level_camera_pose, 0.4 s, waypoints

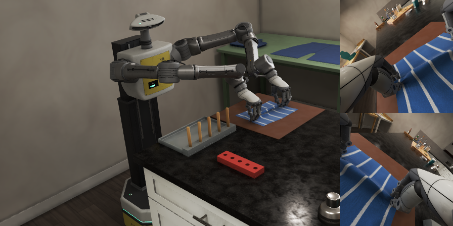R 329 855 1790, 1 100 -2, 64 -3 -77, 2, tips 16 34 133, 24 50 134, 6 53 134, -11 52 132. L 489 856 1925, 2 100 -2, -64 3 77, 3, tips 18 -44 132, 24 -62 134, 6 -65 134, -12 -62 131. Base. Camera 1791, -4 40 91, 99 11 0
R582714697501600498564497423002t500500500i500500500m500500500r500500500 L622714731502600498436503577003t500500500i500500500m500500500r500500500 B500500500

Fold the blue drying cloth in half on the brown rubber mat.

R582713697501600498564498423000t501509498i499495498m500496499r500501500 L622713731502600498436503577000t500496499i500503499m500502499r500502500
